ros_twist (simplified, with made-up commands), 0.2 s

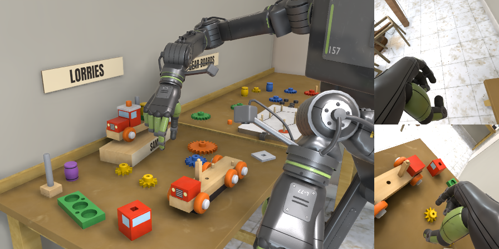R 470 -198 910, 0 -1 -100, 72 70 -1, 35, tips 15 12 124, 15 81 125, 6 43 74, -10 40 66, -21 39 60. L 524 251 901, 9 -32 -94, -67 -72 18, 15, tips 17 -26 106, 18 -68 107, 7 -43 74, -10 -40 66, -21 -39 59. Base. Camera 777 563 1244, -40 -85 -34, -90 43 1

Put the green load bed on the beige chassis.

right_twist: {linear: {x: -0.011, y: -0.099, z: -0.011}, angular: {x: 0.00, y: -0.01, z: -0.75}}
right_gripper: {position: 0.035}
right_thumb: {thumb_x: 0.000, thumb_y: 0.000, thumb_z: 0.000}
right_index: {index_x: 0.000, index_y: 0.000, index_z: 0.000}
right_middle: {middle_x: 0.000, middle_y: 0.000, middle_z: 0.000}
right_ring: {ring_x: 0.000, ring_y: 0.000, ring_z: 0.000}
right_little: {little_x: 0.000, little_y: 0.000, little_z: 0.000}
left_twist: {linear: {x: 0.000, y: 0.000, z: 0.000}, angular: {x: 0.00, y: 0.00, z: 0.00}}
left_gripper: {position: 0.015}
left_thumb: {thumb_x: 0.000, thumb_y: 0.000, thumb_z: 0.000}
left_index: {index_x: 0.000, index_y: 0.000, index_z: 0.000}
left_middle: {middle_x: 0.000, middle_y: 0.000, middle_z: 0.000}
left_ring: {ring_x: 0.000, ring_y: 0.000, ring_z: 0.000}
left_little: {little_x: 0.000, little_y: 0.000, little_z: 0.000}
cmd_vel: {linear: {x: 0.000, y: 0.000}, angular: {z: 0.00}}
